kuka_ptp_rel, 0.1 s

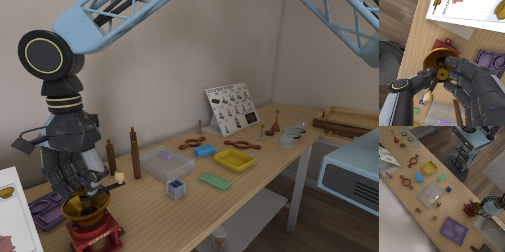R joints -51 45 14 79 -12 57 35, 458 680 189, 0 0 -100, 84 54 0, 22, tips 0 -22 175, 30 16 176, 0 23 178, -30 16 176. Torso joints 470. Camera 0 687 467, 79 -51 -34, -54 -84 -1

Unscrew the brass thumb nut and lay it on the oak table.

PTP_REL {A1 1.32, A2 0.23, A3 2.27, A4 0.16, A5 -1.87, A6 0.21, A7 -8.70}
GRIP(6.9)
